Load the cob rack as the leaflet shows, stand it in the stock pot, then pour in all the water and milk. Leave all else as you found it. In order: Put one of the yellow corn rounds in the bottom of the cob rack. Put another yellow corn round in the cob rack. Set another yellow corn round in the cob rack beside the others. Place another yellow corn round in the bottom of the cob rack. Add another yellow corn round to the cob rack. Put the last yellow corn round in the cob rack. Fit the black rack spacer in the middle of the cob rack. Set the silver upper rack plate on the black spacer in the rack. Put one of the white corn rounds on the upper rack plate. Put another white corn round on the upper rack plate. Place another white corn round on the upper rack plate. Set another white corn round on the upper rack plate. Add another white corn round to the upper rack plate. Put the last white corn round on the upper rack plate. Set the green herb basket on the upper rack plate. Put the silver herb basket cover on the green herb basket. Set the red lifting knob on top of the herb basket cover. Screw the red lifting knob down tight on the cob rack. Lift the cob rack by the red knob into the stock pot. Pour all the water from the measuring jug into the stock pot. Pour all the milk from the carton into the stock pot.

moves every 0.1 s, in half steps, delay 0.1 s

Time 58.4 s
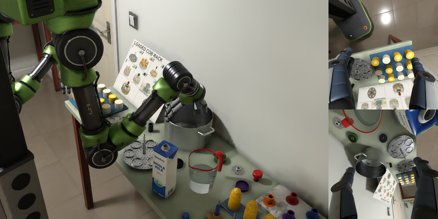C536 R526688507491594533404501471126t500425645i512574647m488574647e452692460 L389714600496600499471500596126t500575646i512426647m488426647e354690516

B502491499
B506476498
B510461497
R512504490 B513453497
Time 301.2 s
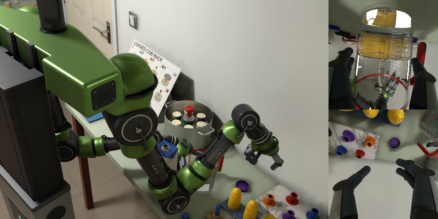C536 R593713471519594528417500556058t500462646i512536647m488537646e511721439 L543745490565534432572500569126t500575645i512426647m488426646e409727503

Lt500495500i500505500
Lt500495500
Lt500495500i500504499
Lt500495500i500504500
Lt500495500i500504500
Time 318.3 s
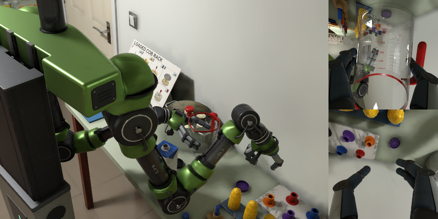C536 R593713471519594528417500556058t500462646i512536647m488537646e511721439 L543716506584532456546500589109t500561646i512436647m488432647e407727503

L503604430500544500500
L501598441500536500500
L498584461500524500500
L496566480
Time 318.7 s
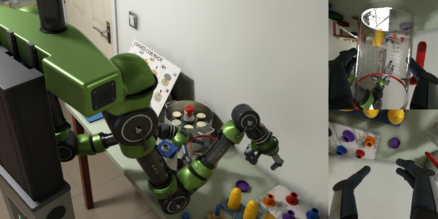C536 R593713471519594528417500556058t500462646i512536647m488537646e511721439 L544733493570532436567500574109t500561646i512436647m488432647e408727503

L496548493
L496534499t500481501i500516502m500512503
L496518501t500494501i500505501m500504501
L496508501t500501500i500499500m500499500
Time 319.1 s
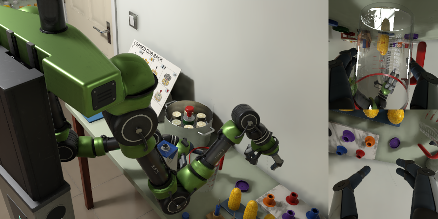C536 R593713471519594528417500556058t500462646i512536647m488537646e511721439 L544743490566532432571500570110t500561646i512436647m488432647e409727503

Lt500502500i500498500m500498500
Lt500503501i500497501m500498501
Lt500503501i500496501m500498501
Lt500509501i500493500m500498501
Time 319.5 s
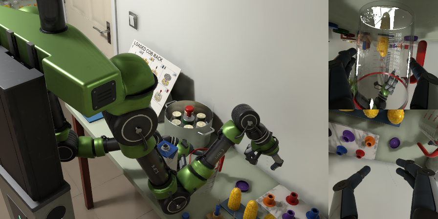C536 R593713471519594528417500556058t500462646i512536647m488537646e511721439 L544744490566532432571501570117t500565645i512433646m488428646e409727503

Lt500510500
Lt500507499m500499500
hold
L496498501
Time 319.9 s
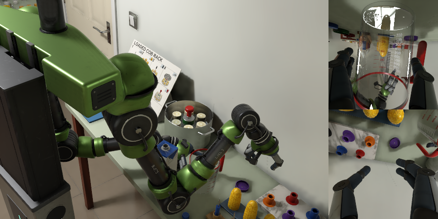C536 R593713471519594528417500556058t500462646i512536647m488537646e511721439 L544744490566532432571501570126t500575646i512426646m488426647e408727503

L483490514
L466482532
L443472558
L428466573
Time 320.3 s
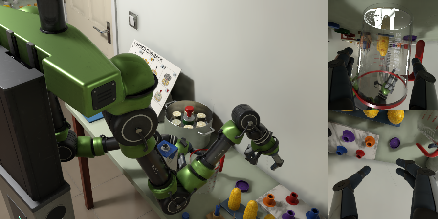C536 R593714471519594528417500556058t500462646i512536647m488537646e511721439 L542743492566532432571500570126t500575645i512426646m488426647e407727503

L430466570
L441472554
L466484532
L483492514
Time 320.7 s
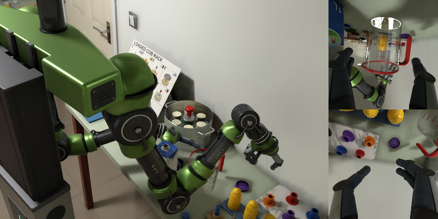C536 R593713471519594529417500556058t500462646i512536647m488537646e511721439 L531738503567532433571501570126t500575645i512426646m488426647e399727502

hold
hold
hold
hold
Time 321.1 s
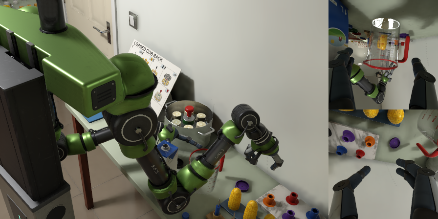C536 R593713471519594528417500556058t500462646i512536647m488537646e511721439 L529737505566532432571501570126t500575645i512426646m488426647e398727501

hold
hold
hold
hold
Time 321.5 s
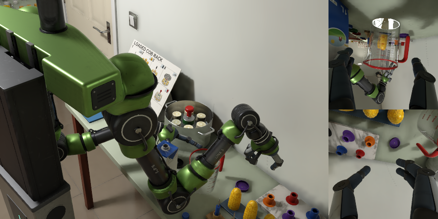C536 R593713471519594528417500556058t500462646i512536647m488537646e511721439 L529737505566532432571501570126t500575645i512426646m488426647e398727501

hold
L496496501502500499500t500499500i500501500m500501500
L490484514506502500500t500491500i500510500m500510500
L478470530513502500500t500488500i500512500m500512500
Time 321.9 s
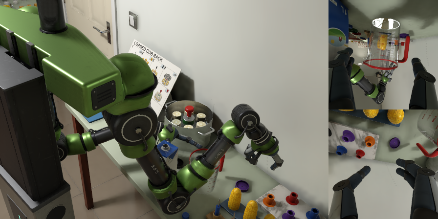C536 R593713471519594528417500556058t500462646i512536647m488537646e511721439 L529737505566532432571500570126t500575645i512426646m488426647e398727501

L460448552523504501500t500489500i500512500m500510500
L441434566532504501500t500489500i500511500m500510500
L423426574537502503500t500498500i500502500m500501500
L409426572537500505500t500490501i500507501m500507501
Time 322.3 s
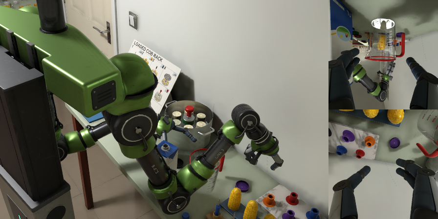C536 R593713471519594528417500556058t500462646i512536647m488537646e511721439 L524730513565540435572493569103t500561646i512441647m488440647e398727501

L398432561536498510500t500496500i500503500m500503500
L390440545533496511500m500502499
L389454505522490510500t500502499i500499499m500497499
L395472466506486505500t500492500i500506500m500504500
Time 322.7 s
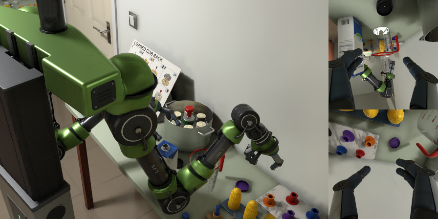C536 R593713471519594528417500556058t500462646i512536647m488537646e511721439 L507719524563555446572482567092t500555646i512446647m488444647e394727498

L423500421485484498500t500500499i500500499m500502500
L454524393469486493500t500501500i500499500
L475544380459490488500t500504500
L483554384456492486500
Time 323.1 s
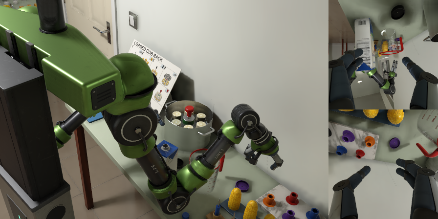C536 R592713471519594529417500556058t500462646i512536647m488537646e511721439 L493717514568554450566485573090t500554645i512447646m488446647e376723487

L481550405461496489500
L481538431470496491500
L486522460
hold
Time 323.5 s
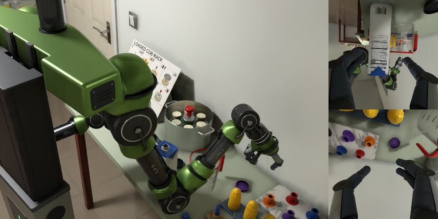C536 R593713471519594528417500556058t500462646i512536647m488537646e511721439 L491725497573537442563498578093t500556646i512446647m488446647e358716487

L496502493
hold
hold
hold
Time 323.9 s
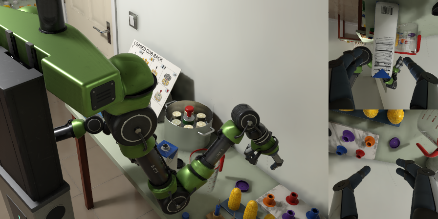C536 R593713471519594528417500556058t500462646i512536647m488537646e511721439 L490726495574534442562499578093t500556646i512446647m488446647e356715488

hold
hold
hold
hold
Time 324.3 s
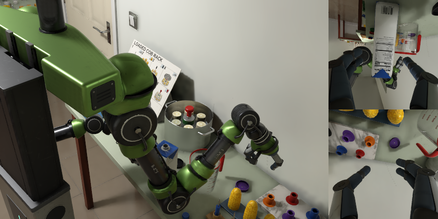C536 R593713471519594528417500556058t500462646i512536647m488537646e511721439 L490726495574534441562499578093t500556646i512446647m488446647e356715488

hold
hold
hold
hold
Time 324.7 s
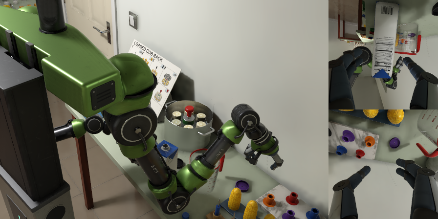C536 R593713471519594528417500556058t500462646i512536647m488537646e511721439 L490726495573534441562499578093t500556646i512446647m488446647e356715488

hold
hold
hold
hold
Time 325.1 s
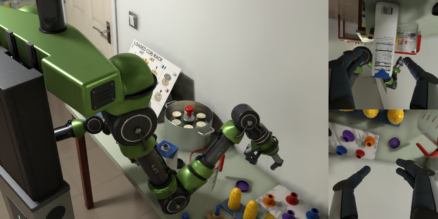C536 R593713471519594528417500556058t500462646i512536647m488537646e511721439 L490726495573534441562499578093t500556646i512446647m488446647e356715488

hold
hold
hold
hold
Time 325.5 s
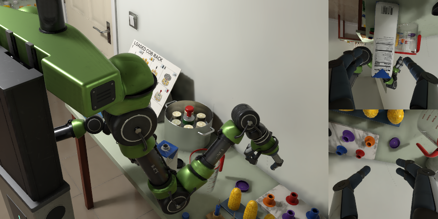C536 R593713471519594528417500556058t500462646i512536647m488537646e511721439 L490726495574534441562499578093t500556646i512446647m488446647e356715488

hold
hold
hold
hold
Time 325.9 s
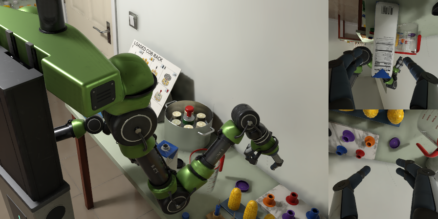C536 R593713471519594528417500556058t500462646i512536647m488537646e511721439 L490726495573534441562499578093t500556646i512446647m488446647e356715488

hold
hold
hold
hold
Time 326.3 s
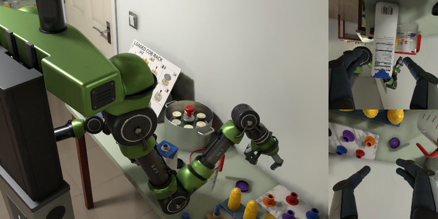C536 R593713471519594528417500556058t500462646i512536647m488537646e511721439 L490726495574534441562499578093t500556646i512446647m488446647e356715488

hold
hold
hold
hold
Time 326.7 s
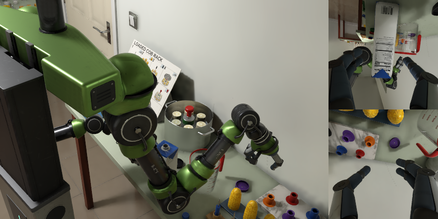C536 R593713471519594528417500556058t500462646i512536647m488537646e511721439 L490726495573534441562499578093t500556646i512446647m488446647e356715488

hold
hold
hold
hold
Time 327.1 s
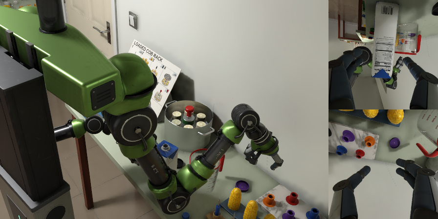C536 R593713471519594528417500556058t500462646i512536647m488537646e511721439 L490726495573534441562499578093t500556646i512446647m488446647e356715488

hold
hold
hold
hold
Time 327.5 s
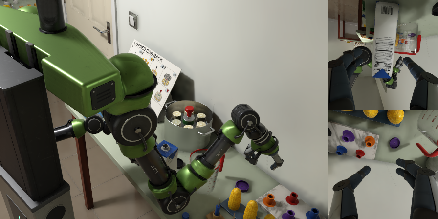C536 R593713471519594528417500556058t500462646i512536647m488537646e511721439 L490726495573534441562499578093t500556646i512446647m488446647e356715488

hold
L513506488498504501500
L530514476
L549522462498504501500
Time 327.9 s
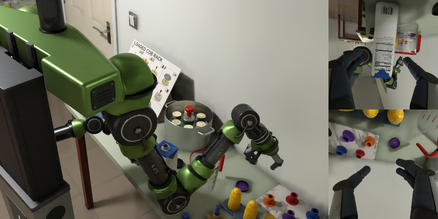C536 R593713471519594528417500556058t500462646i512536647m488537646e511721439 L490727494573534441563500578093t500556646i512446647m488446647e356715489

L557526453
L556526451500502500500
L549524455
L539518463
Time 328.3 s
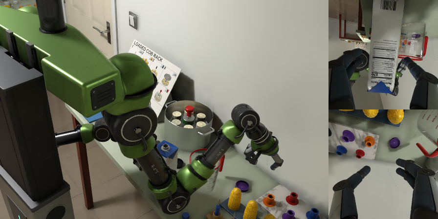C536 R593713471519594528417500556058t500462646i512536647m488537646e511721439 L500731487572534439564501577093t500556646i512446647m488446647e363719498

L528514470
L517506482
L508504491
hold
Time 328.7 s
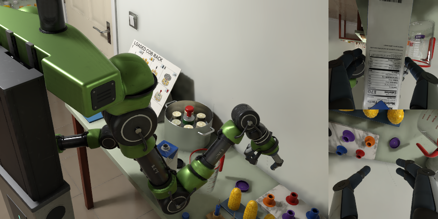C536 R593713471519594528417500556058t500462646i512536647m488537646e511721439 L506734482572534439565500576093t500556646i512446647m488446647e368722502

Lt500496500i500504500m500503500
Li500505500m500504500
L497498499t500496500i500505500
Lt500496500i500505500m500504500
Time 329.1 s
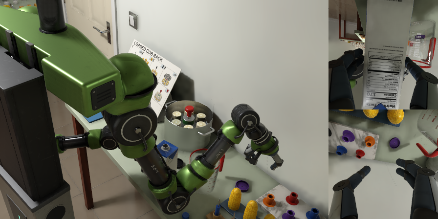C536 R593713471519594528417500556058t500462646i512536647m488537646e511721439 L506734482572534439565500576088t500553646i512448647m488448647e369722502

Lt500496500i500505500m500504500
Lt500496500i500505500m500504500
Lt500495500i500505500m500504500
Lt500495500i500505500m500504500
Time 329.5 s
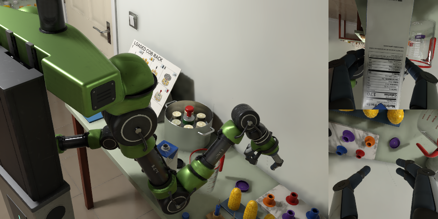C536 R593713471519594528417500556058t500462646i512536647m488537646e511721439 L506734482572534439565500576078t500548646i512454647m488452647e369722502

Lt500495500i500505500m500504500
Lt500495500i500505500m500504500
Lt500501500i500505500m500505500
Lt500501500i500505500m500505500
